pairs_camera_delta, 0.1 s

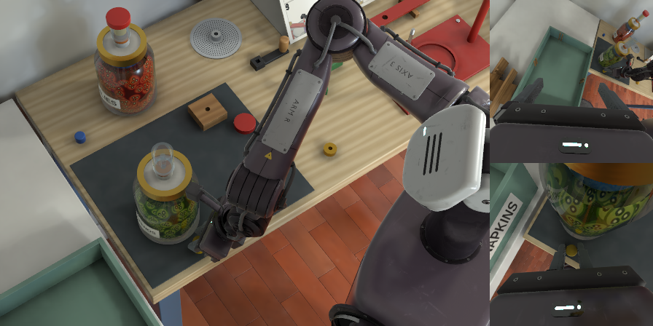R -86 142 1524, -47 29 83, 36 -80 48, 23. L -145 344 1046, -39 -13 91, 66 -73 18, 110. Base. Camera 1433, 4 -51 -86

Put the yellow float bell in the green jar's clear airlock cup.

R: position x=+3 y=-7 z=-10 rotation rx=+0.0 ry=-0.2 rz=-0.5 grip=-3 | L: position x=+0 y=+0 z=+0 rotation rx=+0.0 ry=-0.1 rz=+0.0 | base forward=+0 left=+0 turn_left=+0.0
